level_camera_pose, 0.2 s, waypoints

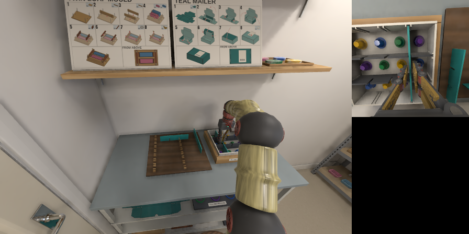R 330 634 637, -1 100 0, -99 -1 -11, 14. Base. Camera 707, 0 56 83, 100 0 0
R583659409499600500401499489014 B500500500

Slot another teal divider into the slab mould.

R583658409499600500401499489017
